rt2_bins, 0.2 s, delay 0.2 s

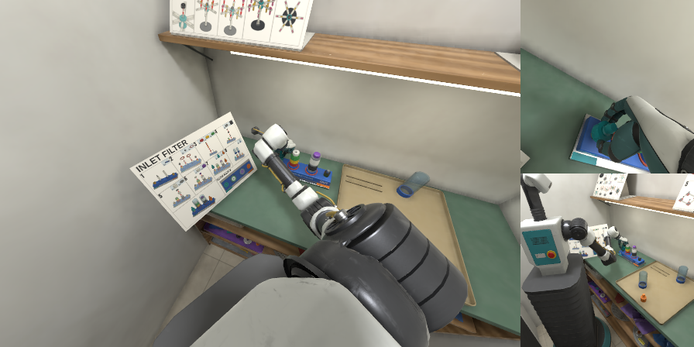R 460 -495 78, 0 0 -100, 34 -94 0, 28, tips 14 25 124, 24 69 125, 6 67 125, -10 43 56, -22 42 51. Base. Head -38 50. Camera 58 -53 669, 50 -39 -77, -62 -79 1

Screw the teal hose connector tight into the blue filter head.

0 128 128 127 128 128 159 157 128 126 128 128 129 128 128 129 128 128 128 128 128 128 128 128 128 128 128 128
